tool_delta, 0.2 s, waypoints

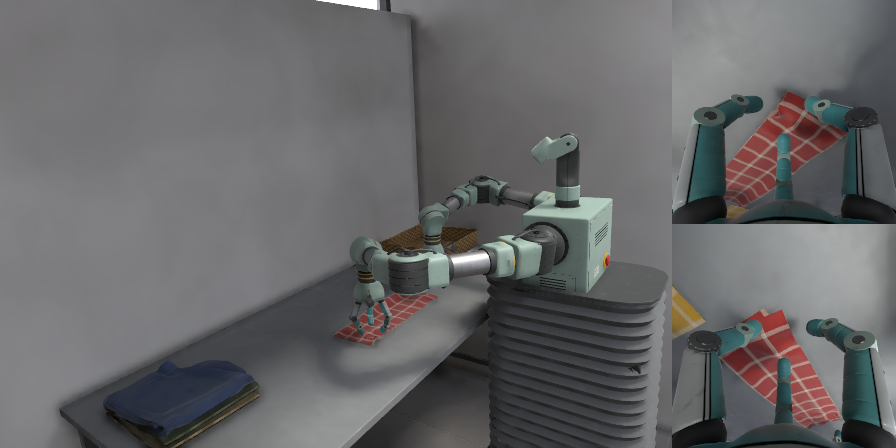R 300 649 1659, 0 100 -1, -14 -1 -99, 58, tips 0 -37 146, 32 19 147, -32 18 147. L 52 654 1355, 0 100 0, -88 0 -48, 55, tips 0 35 147, 31 -18 146, -31 -18 146. Base. Camera 1492, -2 24 97, 100 8 0

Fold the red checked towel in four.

R496499498499501483499t500500500i500500500m500500500 L505504494500500508499t500500500i500500500m500500500 B500500500
